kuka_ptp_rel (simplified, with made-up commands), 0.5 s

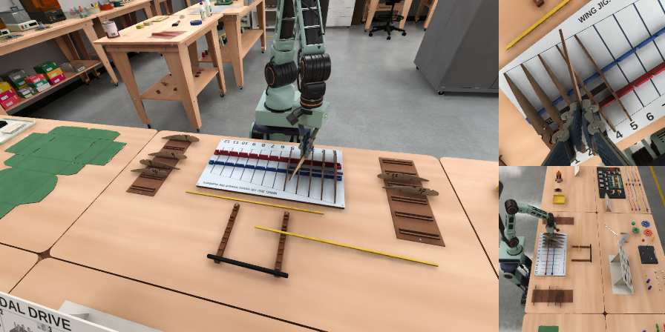R joints -40 9 -20 122 5 50 37, 379 142 99, 0 1 -100, -33 -94 -1, 3. Torso joints 411. Base. Camera 1010 140 611, -70 -23 -68, -25 97 -7

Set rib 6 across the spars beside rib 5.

PTP_REL {A1 9.43, A2 -2.36, A3 -2.96, A4 8.66, A5 -0.71, A6 -6.52, A7 -29.55}
GRIP(0.0)
